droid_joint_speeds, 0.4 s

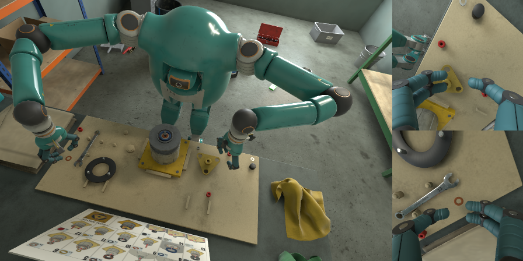R joints 81 78 -65 96 -90 81 -114, 510 -344 49, 0 1 -100, 87 -48 0, 26, tips 0 -22 129, 12 21 131, -12 21 130. L joints 86 84 -66 131 -89 83 100, 377 246 92, 0 0 -100, 85 53 0, 34, tips 0 26 130, 12 -25 130, -12 -25 130. Torso joints 431. Base. Camera 774 139 766, -59 -4 -81, -23 97 12

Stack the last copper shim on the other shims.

[-0.09, -0.08, -0.05, -0.08, -0.08, -0.12, -0.02, 0.79, 0.000, 0.000, 0.000, 0.000, 0.000, 0.000, 0.000, 0.000, 0.000, 0.00, 0.00, 0.00, 0.00, 0.00, 0.00, 0.00, 0.73, 0.000, 0.000, 0.000, 0.000, 0.000, 0.000, 0.000, 0.000, 0.000, 0.000, 0.000, 0.000, 0.000]
